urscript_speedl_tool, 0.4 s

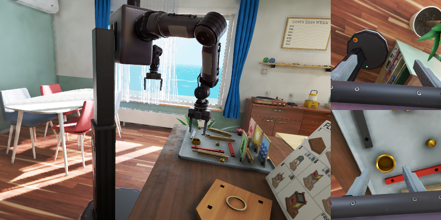R 194 343 933, 0 100 0, 91 0 -42, 64. L -82 205 1433, 0 100 0, 99 0 13, 110. Base. Camera 422, 2 25 97, 100 -7 0

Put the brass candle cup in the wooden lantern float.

speedl(in_tool([-0.002, -0.003, 0.097, 0.00, 0.00, 0.00]), a=5) # right
rq_move(107) # right
speedl(in_tool([0.000, -0.001, 0.000, 0.00, 0.00, 0.00]), a=5) # left
rq_move(0) # left
set_base([0.000, 0.000, 0.000])
